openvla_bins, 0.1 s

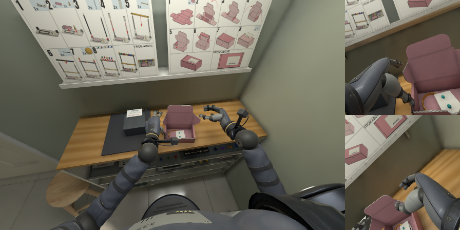R 159 -14 580, -83 -17 54, 52 -57 63, 46, tips 15 17 124, 24 77 125, 6 78 125, -10 40 66, -21 39 59. L -56 46 622, 22 6 97, 23 97 -11, 96, tips 15 13 123, 23 -106 124, 6 -107 125, -10 -40 66, -21 -39 60. Base. Head -9 49. Camera 1422, 0 -66 -75

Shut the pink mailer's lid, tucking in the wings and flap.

133 128 141 130 126 126 123 128 128 128 128 128 128 128 128 128 128 128 128 128 128 128 128 128 128 128 128 128 255 128 128 128 128 128 128 128 128 128 128 128 128 128 128 128 128 128 128 128 128
